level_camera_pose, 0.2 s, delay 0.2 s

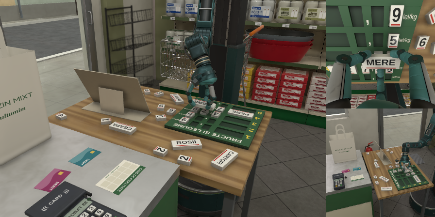R 162 433 993, 0 100 4, -52 -3 85, 53, tips 0 -34 152, 30 17 153, -31 18 153. Base. Camera 500, 0 42 91, 100 0 0
R540608498500600504448497585053t500500500i500500500m500500500 B500500500

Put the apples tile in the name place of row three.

R565609487500600500446500584038t500502499i497498499m507496498
